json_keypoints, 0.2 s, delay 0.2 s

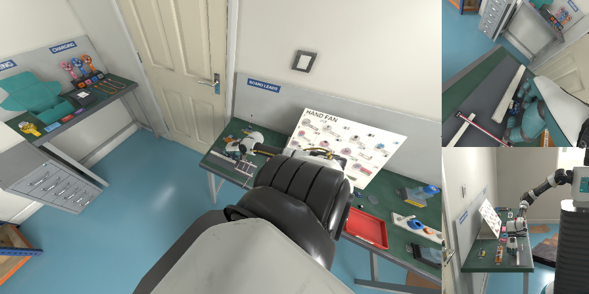R 326 -470 801, 0 -1 -100, 96 29 0, 27, tips 16 18 106, 16 76 107, 6 44 75, -10 40 66, -22 39 60. Base. Head -48 52. Camera 39 -61 1540, 41 -45 -79, -74 -67 0
{"arm": {"points": [326.1, -468.9, 921.1, 303.7, -476.6, 801.1, 348.9, -462.9, 801.1], "thumb": [16.4, 17.7, 106.3], "index": [16.3, 76.0, 107.3], "middle": [6.5, 43.6, 74.6], "ring": [-9.7, 40.2, 66.0], "little": [-21.5, 39.2, 59.8]}, "base": [0.0, 0.0, 0.000], "head": [-0.838, 0.908]}

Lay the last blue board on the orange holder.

{"arm": {"points": [325.1, -468.9, 919.0, 306.6, -475.2, 799.0, 344.7, -463.7, 799.1], "thumb": [16.3, 22.7, 106.3], "index": [16.3, 69.9, 107.3], "middle": [6.5, 43.6, 74.7], "ring": [-10.4, 40.2, 66.4], "little": [-21.3, 39.2, 60.3]}}
